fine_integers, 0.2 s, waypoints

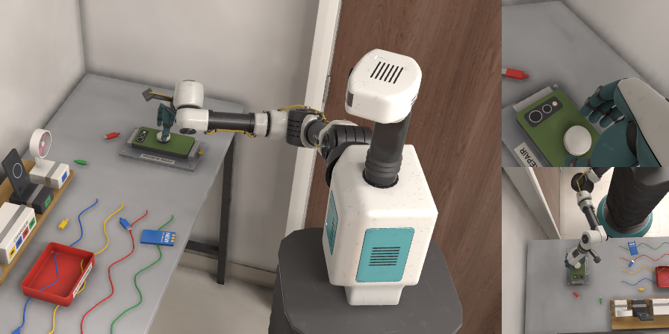R 434 -630 940, 22 3 -97, 13 -99 -1, 51, tips 15 14 125, 21 80 125, 4 80 125, -12 81 122, -27 82 109. Base. Camera 378 1009 2230, -9 -75 -65, -100 6 7
43401,-63040,94016,-30948,-2008,-3545,5076,1506,1395,12454,2101,7988,12507,403,7955,12533,-1240,8056,12172,-2745,8241,10877,0,0,0

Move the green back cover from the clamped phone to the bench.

43344,-63141,92025,-31030,-2033,-3508,4987,1547,1450,12453,2097,8008,12509,402,7919,12533,-1242,8000,12171,-2745,8214,10878,5,1,5
